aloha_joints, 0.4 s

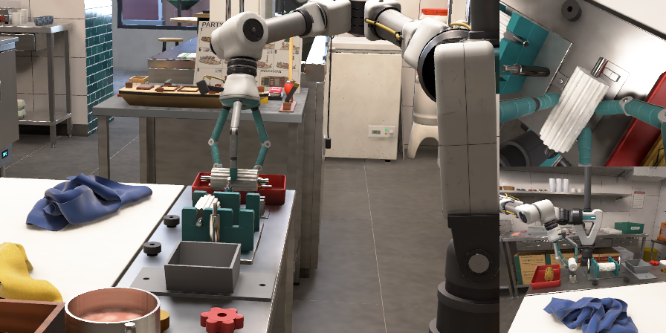R joints 121 60 -118 112 -64 66 -53, 458 -131 920, -5 37 -93, 11 -92 -37, 38, tips 0 -36 199, 16 12 197, -16 12 197. Torso joints 266. Base. Camera 83 1391 1309, 22 -95 -23, -97 -23 2
[2.117, 1.043, -2.064, 1.961, -1.109, 1.149, -0.934, 0.22, 0.000, -0.036, 0.199, 0.016, 0.012, 0.197, -0.016, 0.012, 0.197, 0.266, 0.000, 0.000, 0.000]

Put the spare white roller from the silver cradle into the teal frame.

[2.305, 0.970, -2.096, 2.090, -1.190, 1.111, -0.305, 0.13, 0.000, -0.009, 0.193, 0.016, -0.005, 0.194, -0.014, -0.006, 0.194, 0.267, 0.000, 0.000, 0.000]
